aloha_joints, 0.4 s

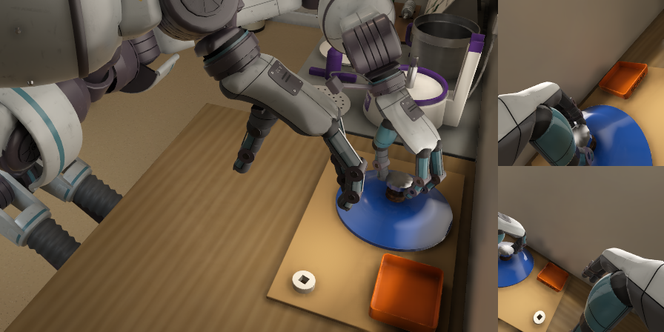R joints 28 133 35 118 107 -60 53, 658 -238 268, 0 0 -100, 100 0 0, 119, tips 21 -14 152, 30 130 154, 6 130 155. L joints 143 40 -91 108 75 -68 50, 784 28 84, 0 -1 -100, -92 39 0, 39, tips 22 -27 153, 30 -86 155, 6 -87 155. Torso joints 227. Base. Camera 785 -699 676, -29 71 -64, 93 38 -1
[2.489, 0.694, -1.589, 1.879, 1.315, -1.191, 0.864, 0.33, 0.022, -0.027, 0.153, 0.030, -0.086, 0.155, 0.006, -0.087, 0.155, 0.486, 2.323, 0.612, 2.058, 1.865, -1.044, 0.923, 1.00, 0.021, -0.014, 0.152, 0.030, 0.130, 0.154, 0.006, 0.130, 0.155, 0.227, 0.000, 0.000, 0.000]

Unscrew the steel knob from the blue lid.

[2.546, 0.582, -1.648, 1.882, 1.196, -1.510, 1.478, 0.20, 0.025, -0.054, 0.146, 0.030, -0.068, 0.150, 0.006, -0.076, 0.151, 0.487, 2.322, 0.611, 2.060, 1.864, -1.044, 0.924, 1.00, 0.021, -0.014, 0.152, 0.030, 0.130, 0.154, 0.006, 0.130, 0.155, 0.227, 0.000, 0.000, 0.000]
